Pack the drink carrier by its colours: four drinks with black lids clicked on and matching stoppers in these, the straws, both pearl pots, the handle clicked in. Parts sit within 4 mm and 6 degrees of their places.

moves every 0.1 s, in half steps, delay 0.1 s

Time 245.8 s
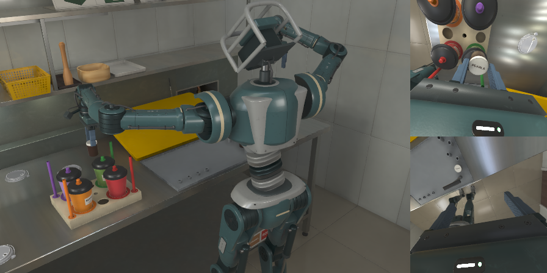C525 R580616692500600500588500548110e641593661 L377665593495600495445501583043e421611532

L477532490500492502500
L490524497500496500500
L496512502
hold
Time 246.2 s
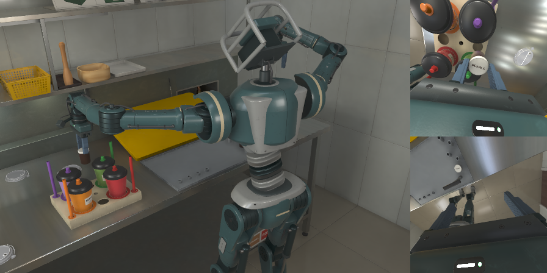C525 R580616692500600500588500548110e641593661 L370671591495600495438501579043e421613535

hold
hold
hold
L498504494500498502500
L497512488
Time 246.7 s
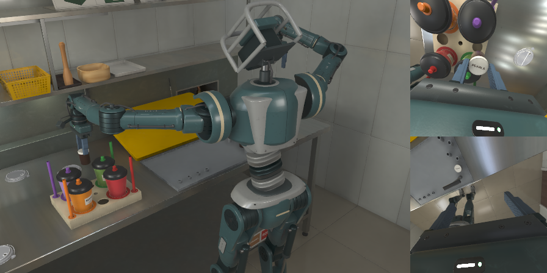C525 R580616692500600500588500548110e641593661 L370672591495600495438501579043e421613535

L497530490
L498546496e500504502
L498562498e500504506
L498570500
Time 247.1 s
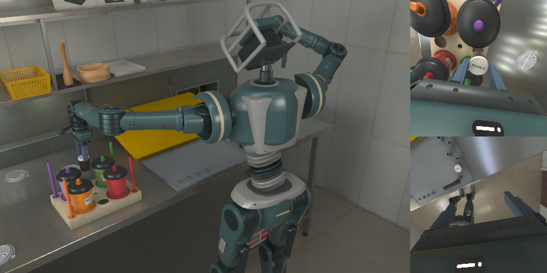C525 R580616692500600500588500548110e641593661 L370680589494600495438501578043e421614534

L500570498
L500558500
L498538500500500502500
L498522500
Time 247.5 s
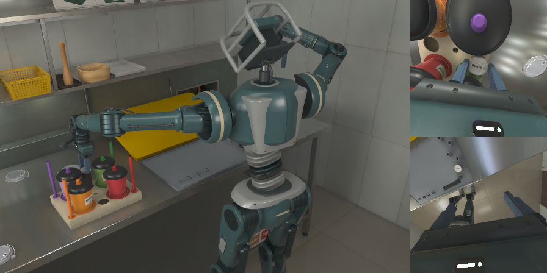C525 R580616692500600500588500548110e641593661 L369694589494600494438501578043e420617537

L500510500
hold
hold
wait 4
L502504500
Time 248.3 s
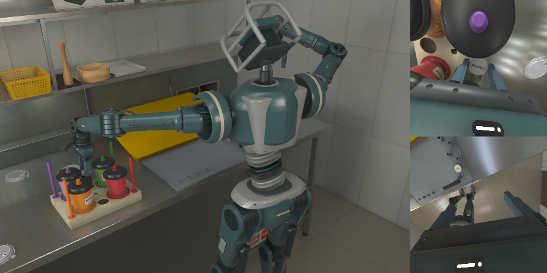C525 R580616692500600500588500548110e641593661 L369696589493600494438500578043e420618537

L502510500
L502514500
L502514500
L502514500
